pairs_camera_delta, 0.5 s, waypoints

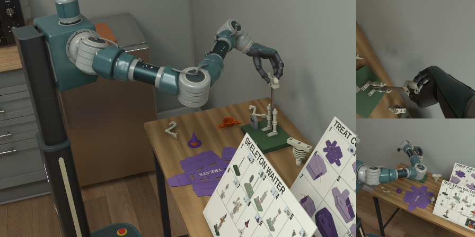R 331 -144 1815, 31 95 1, 91 -30 30, 16, tips 16 33 124, 22 64 125, 4 64 126, -12 58 122, -27 60 110. Base. Camera 1903, -8 -85 -51

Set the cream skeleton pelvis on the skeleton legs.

position x=+3 y=+37 z=+22 rotation rx=+0.0 ry=+0.0 rz=+0.0 grip=-15 thumb thumb_x=+0 thumb_y=+25 thumb_z=-10 index index_x=-1 index_y=-16 index_z=-5 middle middle_x=+1 middle_y=-12 middle_z=-6 ring ring_x=+0 ring_y=+0 ring_z=+0 | base forward=+0 left=+0 turn_left=+0.0
